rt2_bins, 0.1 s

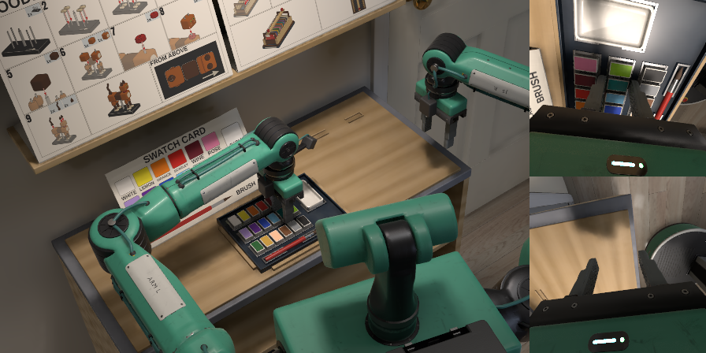R 587 -360 120, -1 0 -100, -97 -26 1, 60. L 580 8 32, 0 1 -100, -97 -25 0, 35. Base. Camera -605 333 1331, 70 -17 -70, -32 -95 -8

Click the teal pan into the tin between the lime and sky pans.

0 128 128 128 128 128 128 116 128 128 132 128 128 128 174 128 128 128
